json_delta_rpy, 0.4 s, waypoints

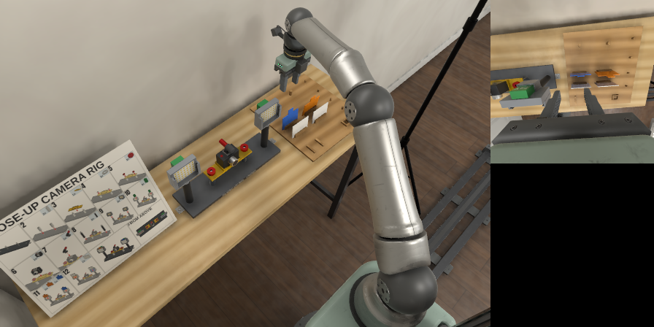R 658 -294 226, 3 0 -100, -1 -100 0, 45. Base. Camera 88 425 1060, 42 -39 -82, -67 -74 1

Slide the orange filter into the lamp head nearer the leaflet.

{"arm": {"position": {"x": -11.0, "y": -125.7, "z": -91.0}, "rotation": {"roll": 0.1, "pitch": -2.3, "yaw": -0.4}, "grip": 0.38}}
